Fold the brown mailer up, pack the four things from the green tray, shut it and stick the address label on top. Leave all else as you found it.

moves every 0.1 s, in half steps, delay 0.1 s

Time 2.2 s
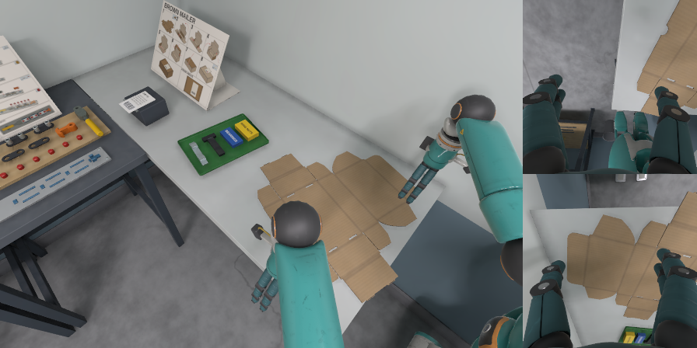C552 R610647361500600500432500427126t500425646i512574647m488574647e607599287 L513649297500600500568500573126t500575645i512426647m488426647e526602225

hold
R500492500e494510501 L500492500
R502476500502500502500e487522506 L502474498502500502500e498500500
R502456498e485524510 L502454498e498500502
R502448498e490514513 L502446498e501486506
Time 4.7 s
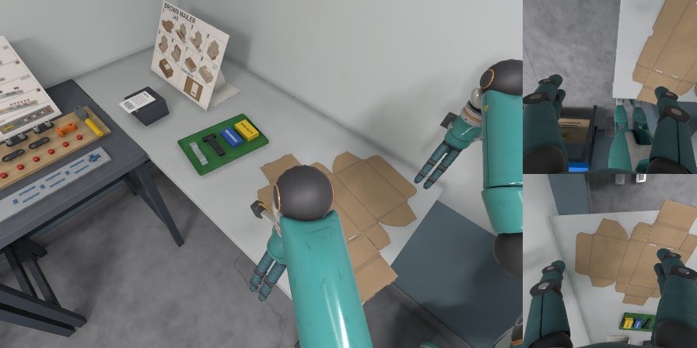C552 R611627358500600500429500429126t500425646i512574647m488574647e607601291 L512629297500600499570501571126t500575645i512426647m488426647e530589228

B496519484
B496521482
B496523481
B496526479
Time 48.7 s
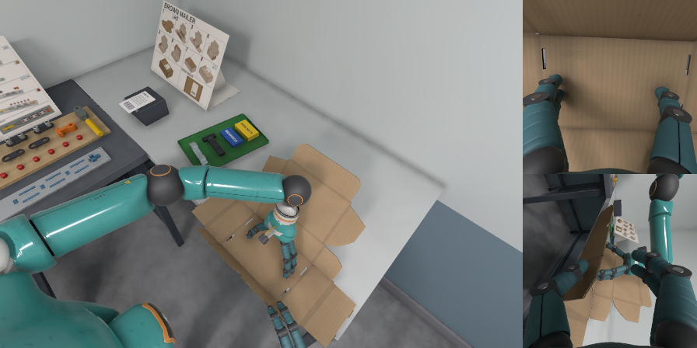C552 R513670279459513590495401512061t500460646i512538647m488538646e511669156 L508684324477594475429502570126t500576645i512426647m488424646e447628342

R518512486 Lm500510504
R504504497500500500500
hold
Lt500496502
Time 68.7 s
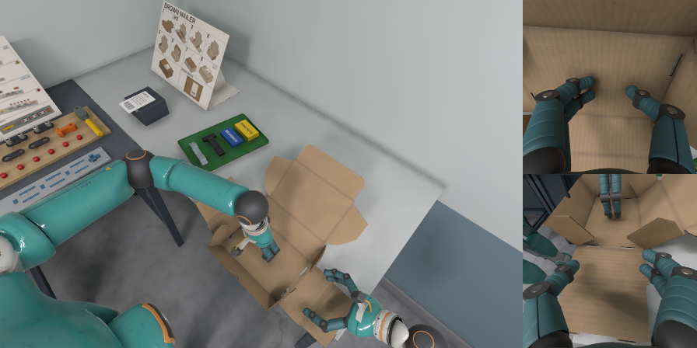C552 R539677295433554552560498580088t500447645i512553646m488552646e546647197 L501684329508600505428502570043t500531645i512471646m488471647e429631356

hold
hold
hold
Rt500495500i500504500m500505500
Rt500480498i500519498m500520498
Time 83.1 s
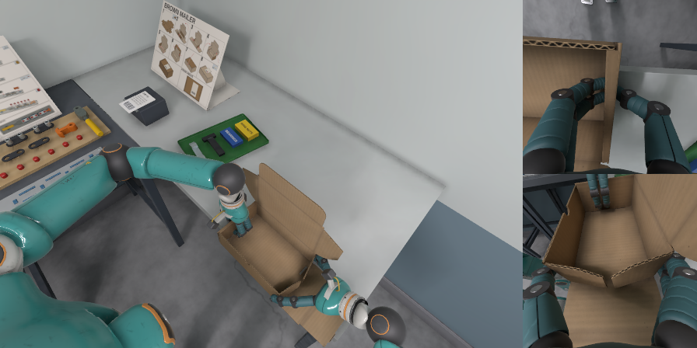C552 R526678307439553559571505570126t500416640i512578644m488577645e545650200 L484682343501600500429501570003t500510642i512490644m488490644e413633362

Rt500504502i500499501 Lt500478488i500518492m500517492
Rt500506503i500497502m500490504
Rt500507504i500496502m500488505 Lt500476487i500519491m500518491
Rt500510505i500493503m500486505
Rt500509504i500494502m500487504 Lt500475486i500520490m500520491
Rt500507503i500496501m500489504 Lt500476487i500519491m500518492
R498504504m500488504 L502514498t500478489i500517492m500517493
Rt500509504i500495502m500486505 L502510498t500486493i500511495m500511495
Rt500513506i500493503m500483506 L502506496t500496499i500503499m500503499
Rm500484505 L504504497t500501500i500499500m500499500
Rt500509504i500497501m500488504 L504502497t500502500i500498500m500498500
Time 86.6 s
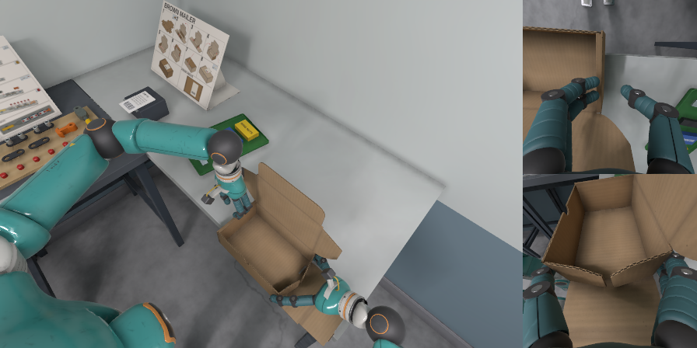C552 R526678307439553559571505570126t500415640i512577645m488576646e545650200 L483663348500600500429500570030t500524645i512478646m488477647e411616366

Rt500503502m500496502
Rt500503501
hold
Ri500499500m500496501 L500510500
L500524500
Rt500501501m500499501 L500530500
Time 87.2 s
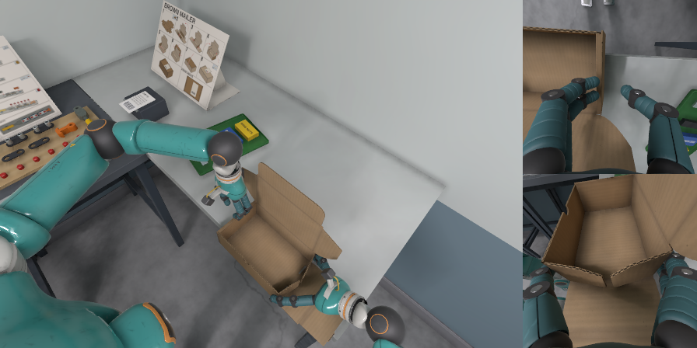C552 R526678307439553559571505570126t500415640i512577645m488576645e545650200 L483665348500600500429500570030t500524645i512478646m488477647e411617366

Rt500498499i500502499m500502499 L500526500
Rt500497498i500503499m500503499 L498524500i500499501
Rt500500499i500501500m500499500 L498528502i500497502
Rt500499499i500503498m500503498 L496528503
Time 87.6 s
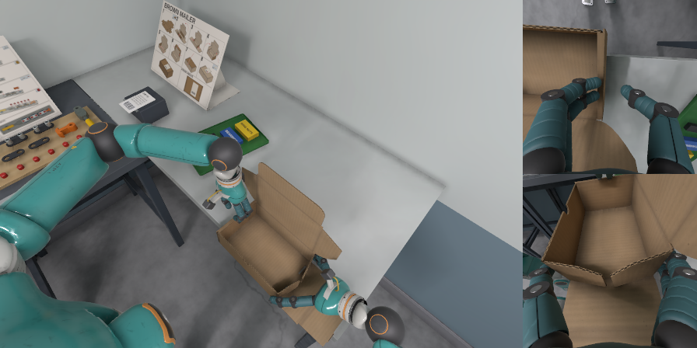C552 R525678307439553558571505570126t500413638i512580644m488579645e545650200 L483668348501600499429502570028t500524645i512481643m488477646e411619366

Rt500497498i500506496m500508495 Li500494504
Rt500499500m500508495 Li500492505
Ri500504497m500505496 Li500491506
Rt500502501 Li500490507
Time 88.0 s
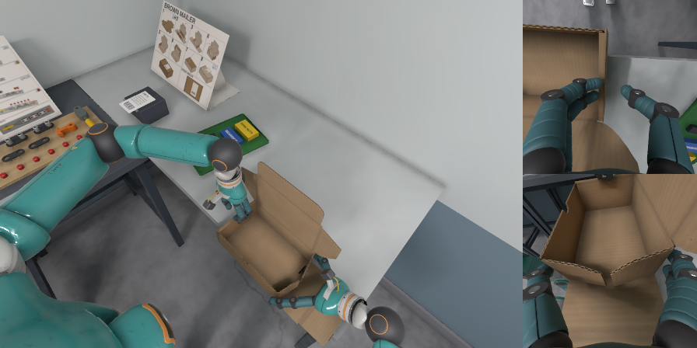C552 R525678307438553558571506570126t500412638i512585640m488585640e545650200 L483668348502600498429502570028t500524645i512482643m488477646e411619366

Li500489507
Rt500498498i500503498m500503498 Li500488507
Li500487507
Li500487507
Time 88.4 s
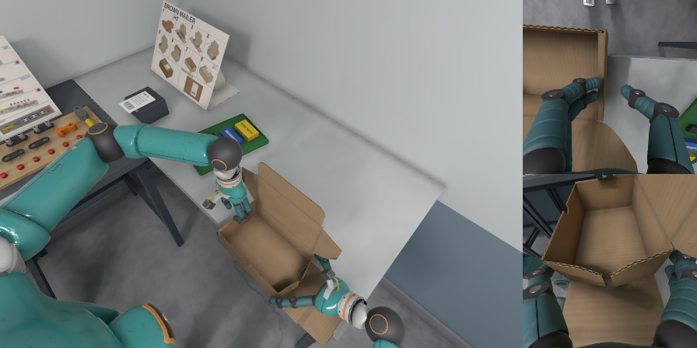C552 R525678307438553558571506570126t500412637i512587639m488587638e545650200 L483668348502600498429502570028t500524645i512481644m488477646e411619366

Rt500498498i500502498m500502498 Li500486507
Rt500497498i500503497m500503497 L496526503i500485507
Rm500503498 Li500484507
Li500483507
Rt500497498i500503498m500503498
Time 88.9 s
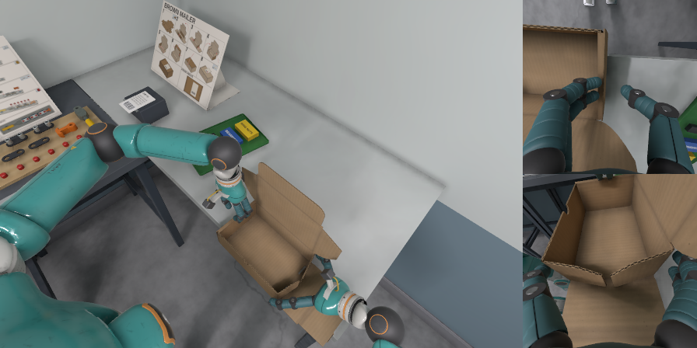C552 R525678307439553558571505570126t500408635i512590636m488591636e545650200 L483667348502600498429503570029t500524645i512480646m488477646e410619366

Rt500497497i500504498m500503498 Li500482506
Li500481506
hold
Li500480505
Li500479505
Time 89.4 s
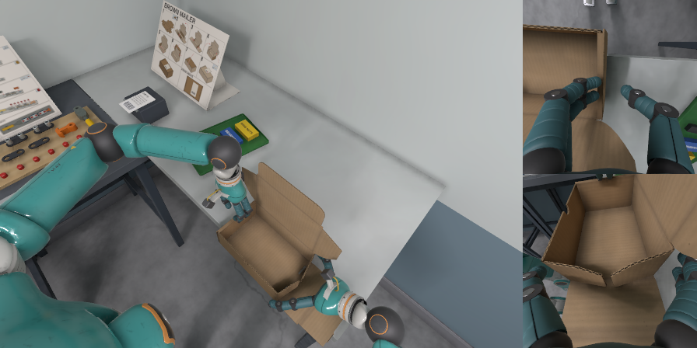C552 R525678307439553558571505570126t500406632i512594634m488594634e545650200 L483667348502600498429503570029t500524645i512480646m488477646e410619366

R504498500
R514492488 Li500479505
R528484473
R537476462 Li500479505
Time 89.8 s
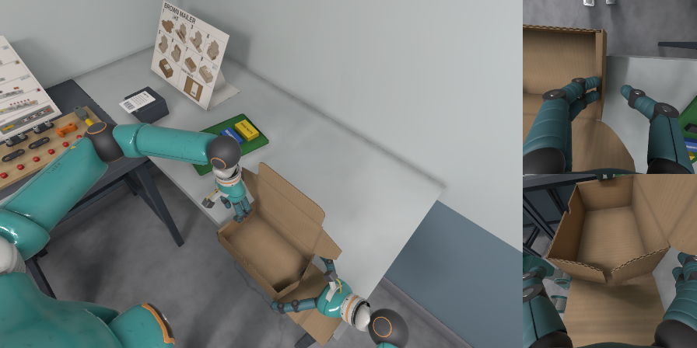C552 R528676304439553558571506570126t500406632i512594634m488594634e546649197 L482670348500600498429502570037t500524645i512464651m488476646e410620366

R539470459 Li500507498
R531476460 Li500516496
R524486471 Li500516496
R516494484
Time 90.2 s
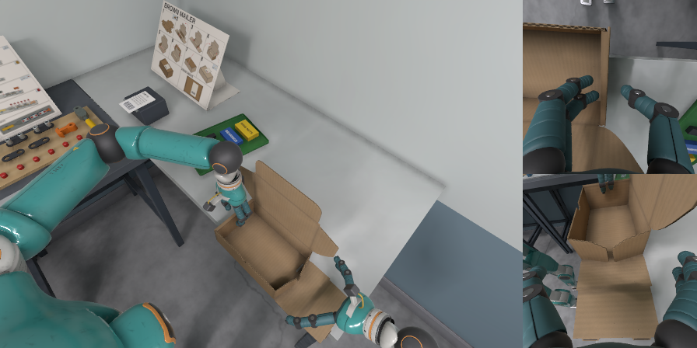C552 R536670296439553559571505570126t500406632i512594634m488594634e547645191 L482670348500600500429500570032t500524645i512473648m488477646e411620366

hold
hold
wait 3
R498504500
R498506498
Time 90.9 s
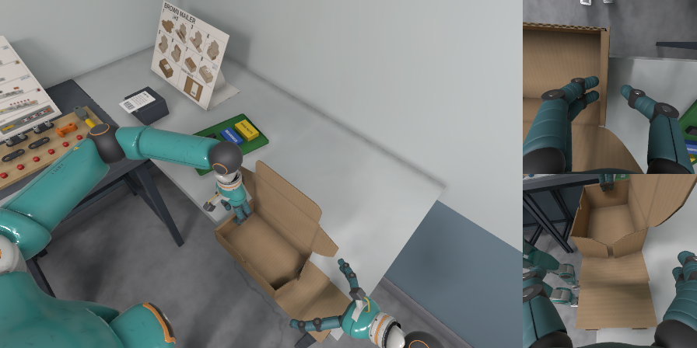C552 R536670295439553558571505570126t500406632i512594634m488594634e547644191 L482671348500600500429500570031t500524645i512477647m488477646e411620366

R498506498
hold
hold
L502482498
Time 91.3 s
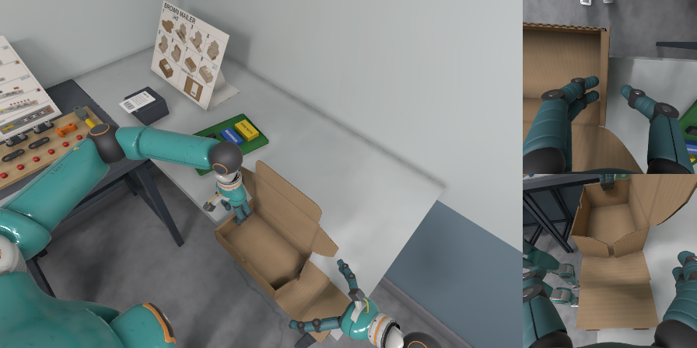C552 R536671295439553558571505570126t500406632i512594634m488594634e546645191 L482671348500600500429500570031t500524645i512477647m488477646e411620366

L502464496
L498470502
L493490507
L495510507
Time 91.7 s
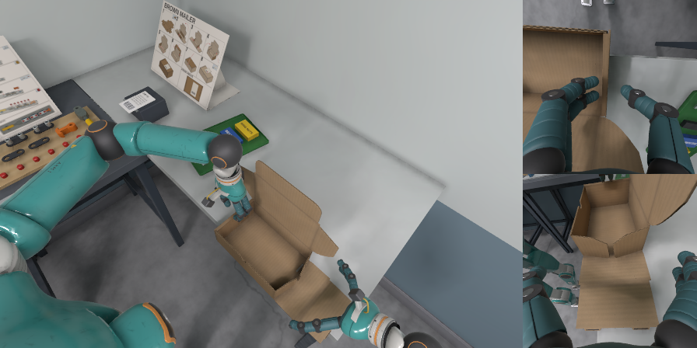C552 R536671295439553558571506570126t500406632i512594634m488594634e546645191 L482665349500600500429500570031t500524645i512477647m488477646e410617366

L498522502
L500524500
L500520500
L500516500
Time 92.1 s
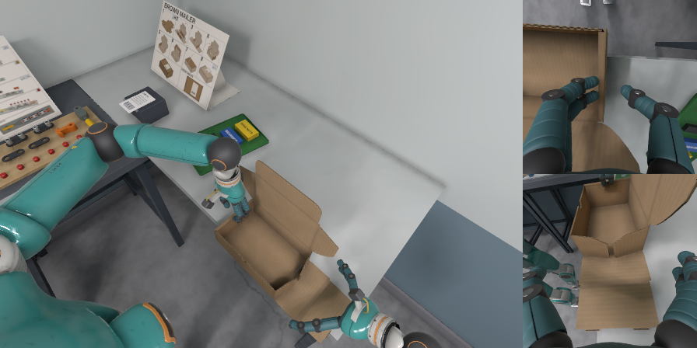C552 R536671295439553558571506570126t500406632i512594634m488594634e546645191 L482669349500600500429500570031t500524645i512477647m488477646e410619366

L500512500
L500506500
hold
hold
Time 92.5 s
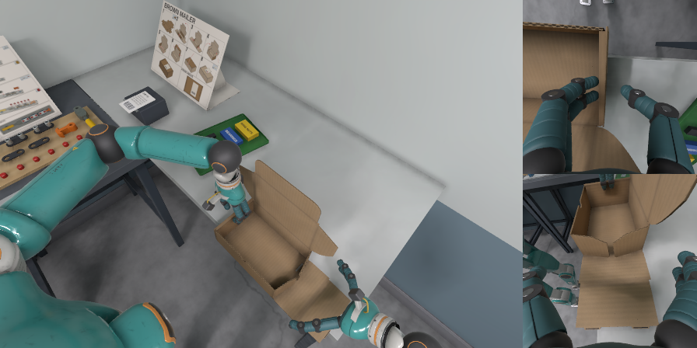C552 R536671295439553558571506570126t500406632i512594634m488594634e546645191 L482671349500600500429500570031t500524645i512477647m488477646e410620366

L498480502
L498462502
L502470498
L507492493
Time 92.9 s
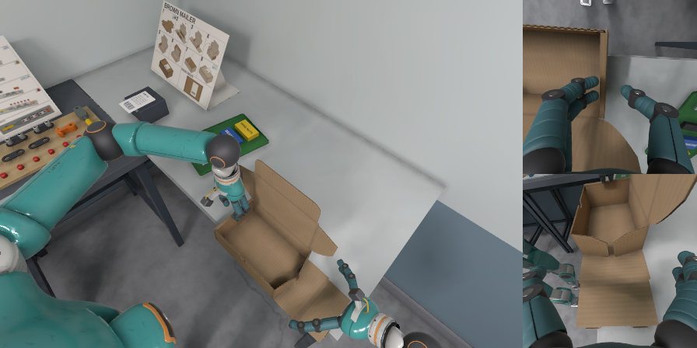C552 R536671295439553558571505570126t500406632i512594634m488594634e546645191 L482665349500600500429500570031t500524645i512477647m488477647e410618366

L507508493
L502518498
L500524502
L500522502
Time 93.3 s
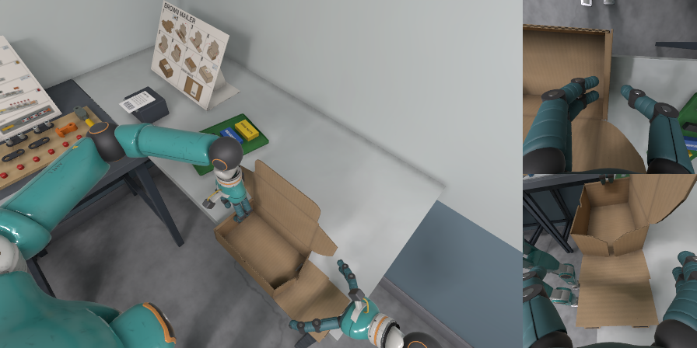C552 R536671295439553558571506570126t500406632i512594634m488594634e546645191 L483669348500600499429500570031t500524645i512477647m488477647e411619366

L500514500
L500510500
hold
hold
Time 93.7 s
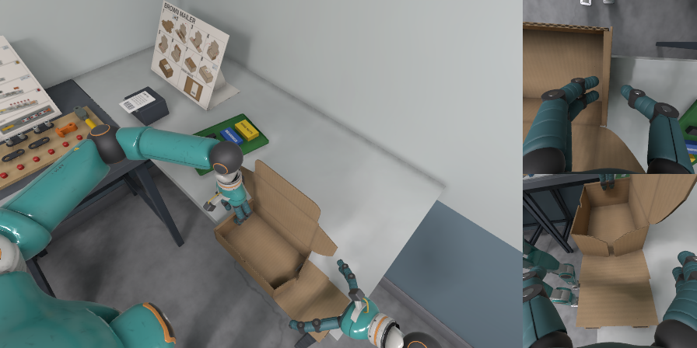C552 R536671295439553558571506570126t500406632i512594634m488594634e546645191 L482671349500600500429500570031t500524645i512477647m488477647e411621366

hold
hold
L500480502
L497462508500502500500
L492466515
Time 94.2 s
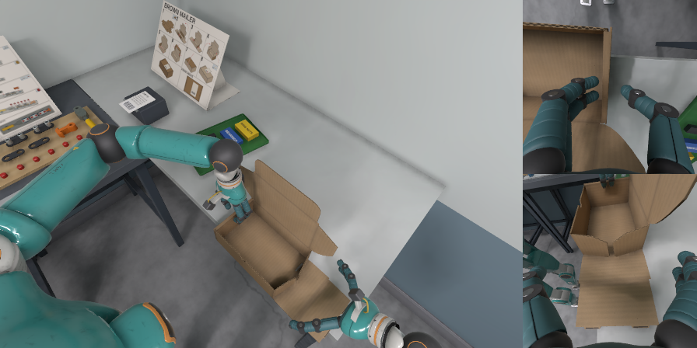C552 R536671295439553558571506570126t500406632i512594634m488594634e546645191 L482667349500600500429500570031t500524645i512477647m488477647e411618366

L488484517
L491504511
L495518505
L498522502
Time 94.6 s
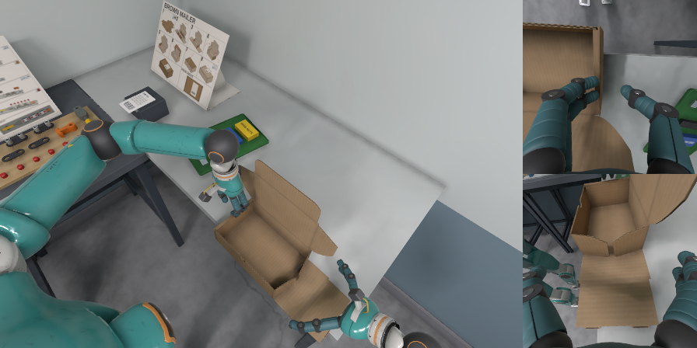C552 R536671295439553558571506570126t500406632i512594634m488594634e546645191 L480666352500600499429500571031t500524645i512477647m488477647e408618366

L498520502
L498524502
L498526504i500499501
hold
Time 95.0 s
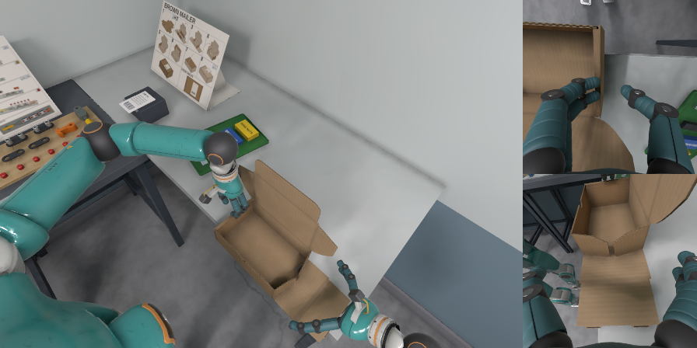C552 R536671295439553558571506570126t500406632i512594634m488594634e546645191 L481667351502600499429502571028t500524645i512479645m488479645e408619366

Li500497502m500498502
L495524505503500504500m500497502
Li500496503m500497503
Lm500496503
Li500496503
Li500495503m500496503
Rt500502503i500497502m500497502
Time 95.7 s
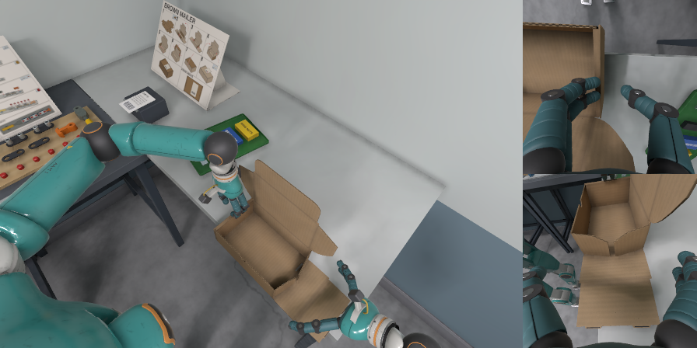C552 R536671295438553558571506570126t500406632i512594634m488594634e546645191 L481667351502600499430502571029t500524645i512478645m488478646e408619366

Rt500509508i500491507m500491507 Li500495503m500495503
Rt500515511i500484510m500485510 Li500495504m500495503
Rt500517511i500483511m500483511 Li500494504
Lm500495503
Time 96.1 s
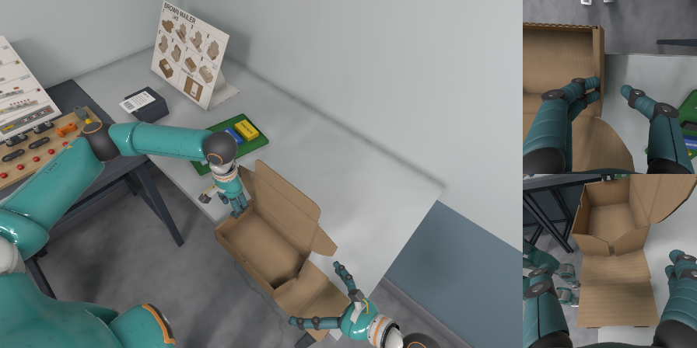C552 R536671295439553558571506570126t500418642i512581643m488581643e546645191 L481667351502600499430502571029t500524645i512478646m488478646e408619367

hold
Li500494503
Lm500494502
R502500500502498498500t500503500i500496500m500497500 L500522500i500493503
R495502489516488484500t500505501i500496501m500496501 L509496489e517488496
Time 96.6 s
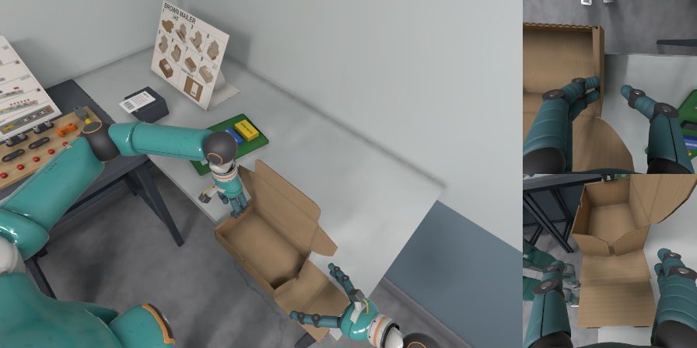C552 R536671295439553558571505570126t500425646i512574647m488574647e546645190 L481667351502600499430502571029t500524645i512478647m488478647e408619366

R489504478532478468500t500503500i500497500m500497500 L524470471504500500500
R488502470539474459500t500501500m500499500e487504456 L545468447505500493500i500498500m500498500
R486500468539474459500t500505501i500495501m500496501 L553492430505500489500i500504498m500503499
R486494470537474460500t500503499i500496499m500497499 L550526438505500491500m500504498
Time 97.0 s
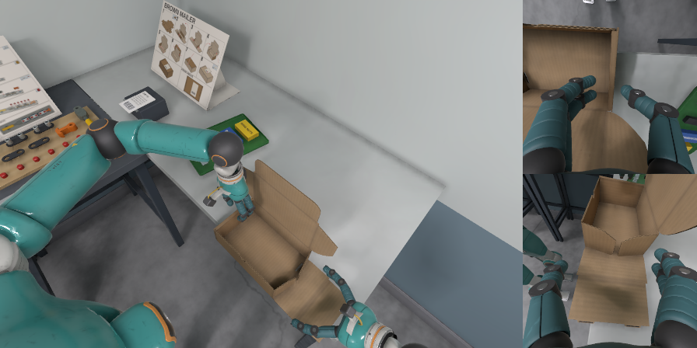C552 R534671290442554561556471578124t500429646i512570647m488570647e544646182 L488662343505600501430503571034t500524645i512473649m488473648e417617364

R485488472537474460500t500503499m500497499 L542552453503500492500
R486484470539472461500t500502499i500497499m500498499 L530576468i500502499
R486484470537472460500t500503500i500496500m500496500 L519586480
R486490470537474460500t500503500i500495500m500495500 L512572487
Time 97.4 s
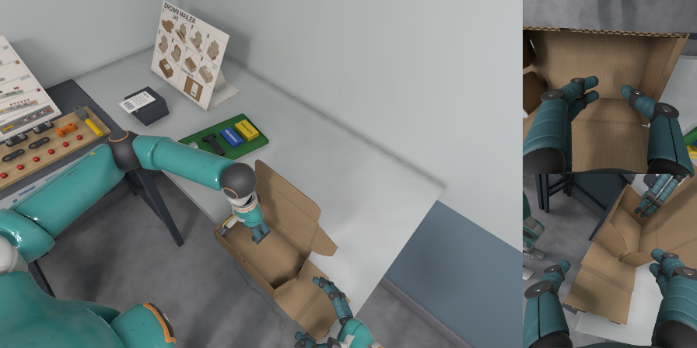C552 R531668283445552565525436572115t500434646i512565647m488566647e540648173 L496675334509600503430504571031t500524645i512477647m488477647e423625360

R486502470539474461500t500503500i500495500 L505552495
R486520470539472461500t500503500i500495500m500496500e468526466 L500534498
R485534472537474462500i500495500m500496500e466530469 L500520500
R489534478530478469500t500503500i500496500m500496500 L500516498
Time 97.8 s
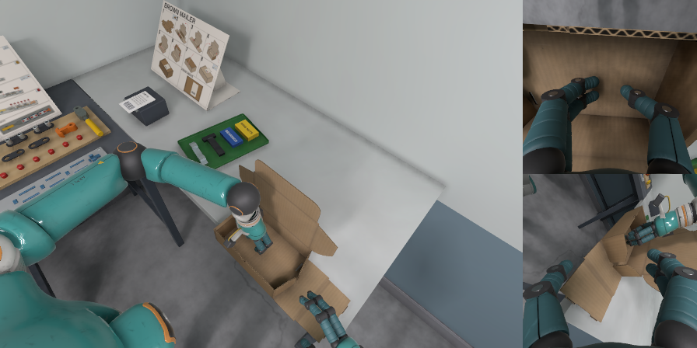C552 R528669277447549569489415551105t500438646i512559647m488561647e533653165 L497683333509600504430504571030t500524645i512477647m488477646e423629359

R494526485521484476500t500503500m500496500 Lt500500501
R499514494512492487500t500503500m500497500 Lt500499501i500502500m500502500
Rt500503500 Lt500495499i500505499m500505499
Ri500497500m500498500 Lt500491498i500508498m500508498
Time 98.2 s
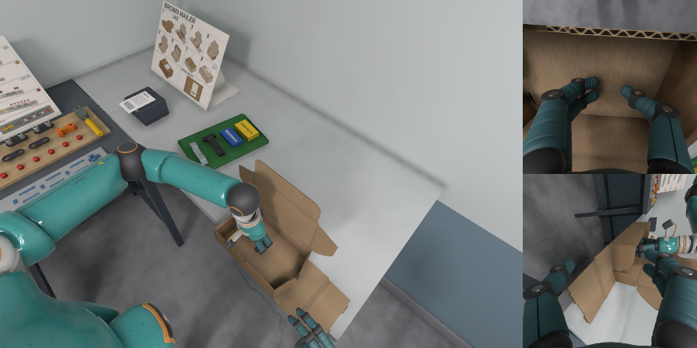C552 R526674274447547571472412537098t500441646i512556646m488556647e529656163 L497683333509600504430504571030t500524645i512477646m488478646e424629359

R502500500t500507501i500493501m500493501
R502504502t500504500i500497500m500497500 Lt500494499i500503499m500503499
R509520509i500497500m500498500 Lt500498500i500499500m500499500
R518534518t500499499m500499499 Lt500500501i500498501m500497501
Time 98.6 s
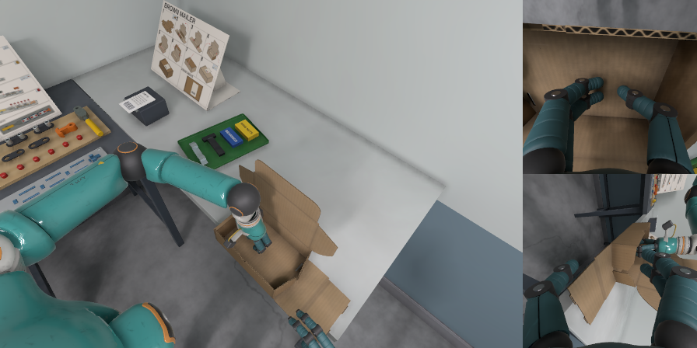C552 R526675274447547571472412537088t500446646i512552647m488552647e529657164 L497684333509600504430503571019t500519643i512483645m488484645e424629359

R525518525t500502500m500498500 Lt500501501i500497501m500496501
R529492528t500503500i500496500m500496500 Lt500502502i500496502
R520464521500498500500t500505500m500496500 Lt500503502m500497501
R508442515500496500500t500502500i500499500m500499500 L500514496498500500500
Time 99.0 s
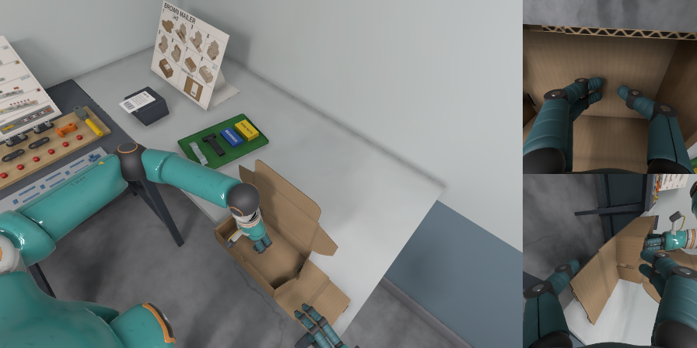C552 R531676279447547571472412537085t500448646i512549647m488550647e533658170 L497684333509600504430504571021t500519643i512482645m488480646e424629359

R500434518500496500500t500506500i500496500m500496500 L498514498i500496501
R493436523502494500500t500509500i500494500m500494500 Lm500499500
R486442529504492502500t500515499i500490500m500490500 Lt500503502m500499500
R482446534504492502500t500511500i500494500m500494500
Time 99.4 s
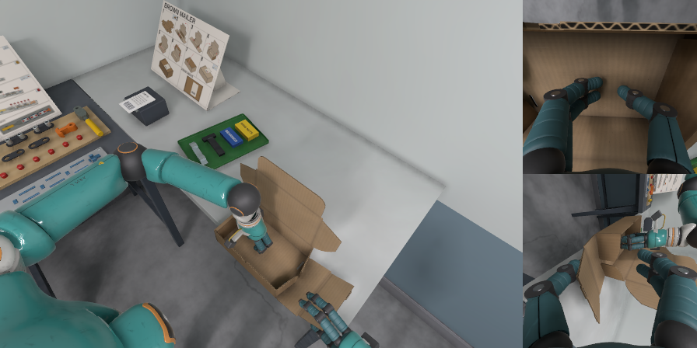C552 R530662283444546569471411536075t500452646i512544647m488545647e538654176 L498684333509600504430504571022t500519643i512482645m488479646e424629359

R477450539503494504500t500509500i500495500m500495500 Lt500504502
R472458545505492505500t500502500i500499500m500499500
R470468549507490505500t500507499i500492499m500492499
R469476553507492505500t500505499i500494499m500494499e511502554
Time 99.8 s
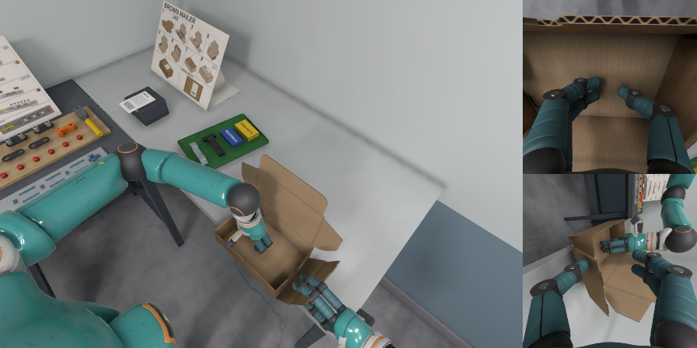C552 R524652292438542567472409531061t500460646i512539647m488539647e542653187 L498684333509600504430504571023t500519643i512481645m488478646e424629359

R467486552505494507500t500505499i500494499m500494499 Li500496501
R472496549507498507500t500506499i500495500m500495500
R481510542514500514500t500507499i500495500m500495500
R490522529520500519500t500507500i500494500m500494500
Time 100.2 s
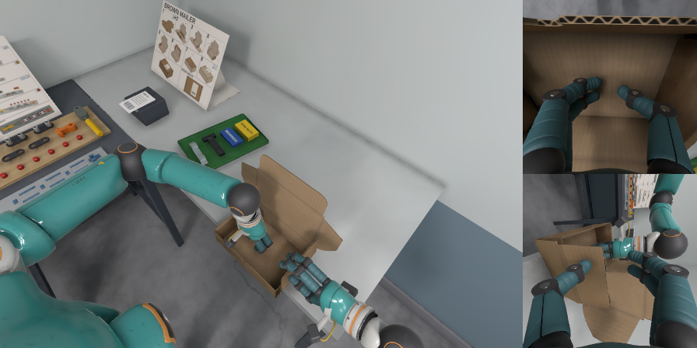C552 R518649303434535566475406524048t500467645i512531646m488532646e541658196 L498684333509600504430504571023t500519643i512481645m488478646e424629359

R515538508522500521500t500507499i500494499m500494499
R535552490520502519500t500507499i500493499m500493499
R536564488t500495502i500502501m500502501
R523562497500500500500t500490503
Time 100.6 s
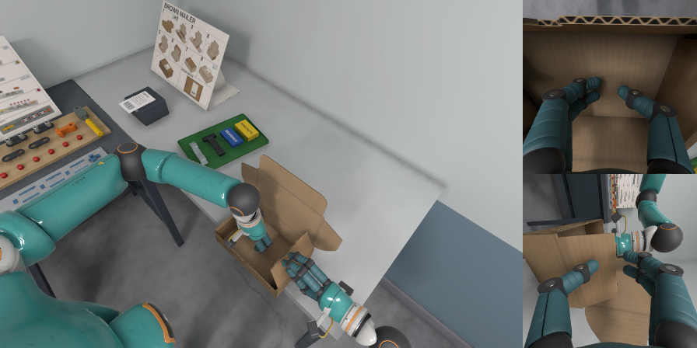C552 R521658304430515570489401511029t500478643i512524645m488525645e533668196 L498684333509600504430504571023t500519644i512480645m488478646e424629359

R509548507486500486500t500488504 L498514498
R496536516471500472500t500486504
R488524519460498463500t500483504i500501500
R483520522453500456500t500479505i500499500m500499500
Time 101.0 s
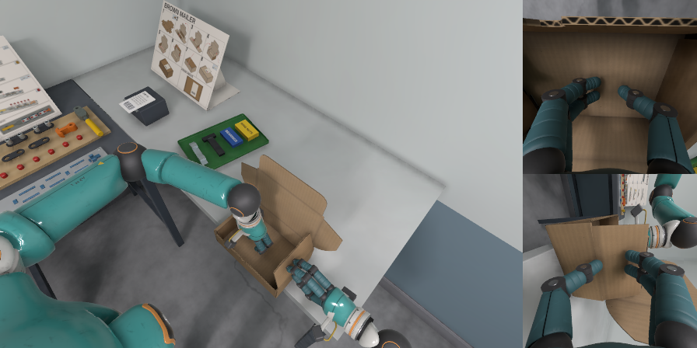C552 R523665304433533567477406523029t500484641i512530647m488529647e538661198 L498684333509599504430503571025t500521644i512479645m488478646e424629359

R481522524451500454500t500475506i500498500
R481528522451500454500t500474507i500495500m500496500 Li500499501
R484534516451500454500t500471507 Lt500501501
R484540516451500456500t500480508i500495500m500495500 Li500500501
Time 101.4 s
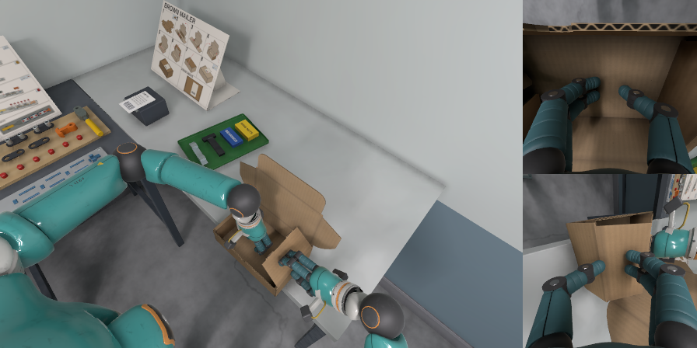C552 R521666307452573549448431551026t500485640i512529647m488528647e548643209 L497684332509600504430503571026t500521644i512479646m488478646e424629359

R486546514451500456500t500489506i500498500m500498500
R488554513451498458500t500497504i500494498m500494498
R489558511455500460500t500501503i500490497m500489497 Li500499501
R503502506502500502500t500499505i500489497m500487496 L503504506500500500500t500501501
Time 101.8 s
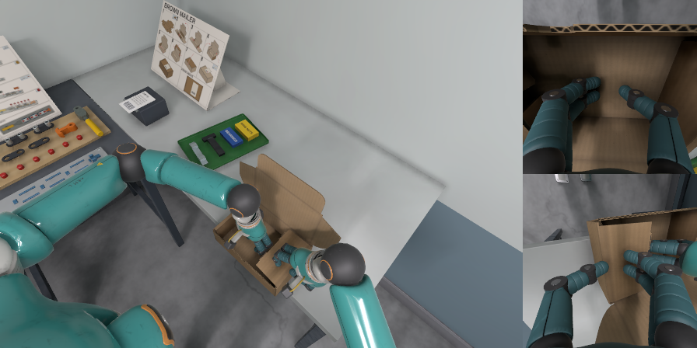C552 R521668308481596520432472568017t500492635i512526646m488527646e548631229 L497684332509600504430503571026t500522644i512480646m488478646e424629359

R506504503509500511500t500498506i500492499m500489498
Rt500498503i500498500m500495499
Rt500492504i500503501m500502501
Rt500490505i500506502m500506502
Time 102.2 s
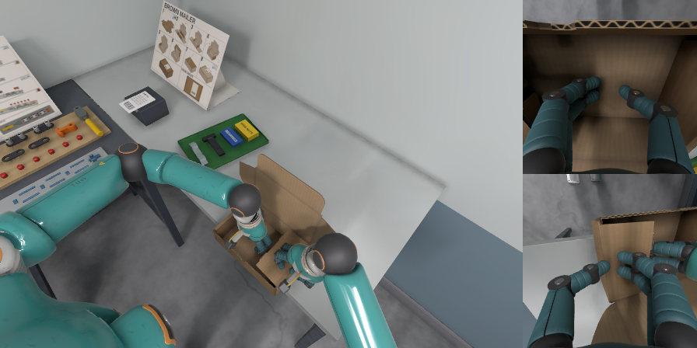C552 R521667308480596522432471567009t500491639i512518644m488517644e549632226 L498684333509600504430503571026t500522644i512479646m488478646e424629359

hold
Rt500493504i500504501m500504501 Li500499500
Ri500501500m500501500 Lt500502501
Rt500495503m500499500
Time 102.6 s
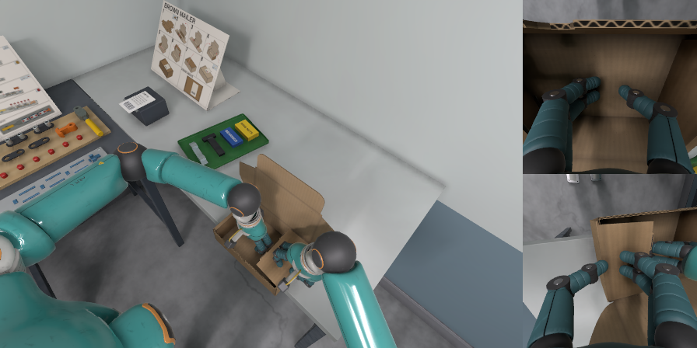C552 R520666308480596522432471567015t500489640i512522645m488521645e549632226 L498684333509599504430503571026t500521645i512479646m488478646e424628359

R502514502493498495500t500496503i500499500 L498508502498498500500
R501510504480496483500t500497502m500498500 L492512503498494500500
R501506504469496472500i500498500m500497500 L490516503496492501500
R504504502468496470500t500501501i500494499m500493499e484452564 L490518503
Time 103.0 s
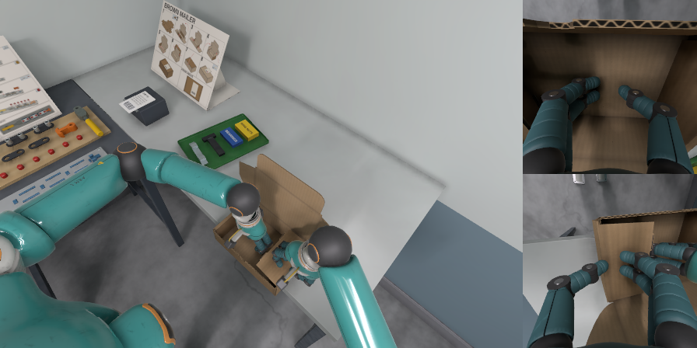C552 R521666309488598513429483568015t500489641i512521645m488521645e547627234 L497684333510599504428504569025t500520644i512478646m488478646e423629359

R504502500473498474500t500501500e488446549
R506500499484500486500t500497501i500499500m500499500
R506504499t500489503i500506502m500507502e499482506
R506508499503500504500t500486504i500508503m500510503
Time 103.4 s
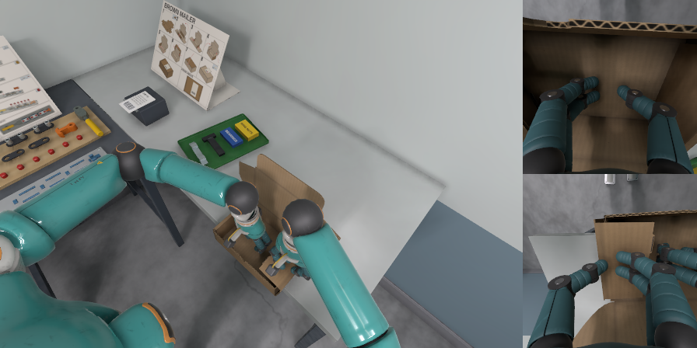C552 R521666308503600497427504568012t500487642i512517644m488515644e545619241 L497684333509600503427505568025t500519644i512477646m488478646e423629360

R506510501512500514500t500489502i500509502m500510502
R506516501521500523500t500494501i500508502m500509502
R504522502529500530500i500508501m500509502
R501526506530500534500i500506501m500508502
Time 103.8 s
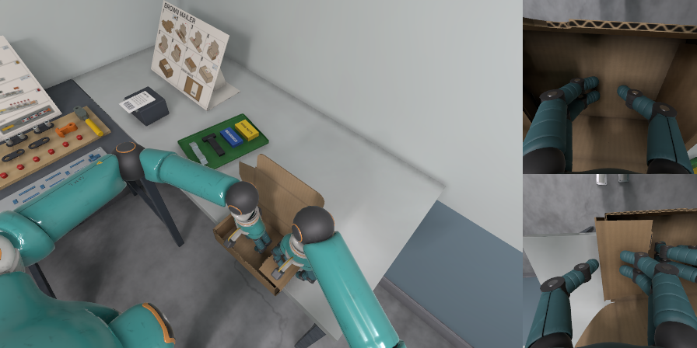C552 R522667309490599509427487567032t500474645i512524646m488523646e549624231 L497684333509600503427505568025t500519644i512477646m488478646e423629360

R499528510527502530500i500505501m500507502
R497526510519502523500i500500501
R497520510512500514500t500503499i500497499m500499500
R500508504505500507500t500506498i500494498m500493498
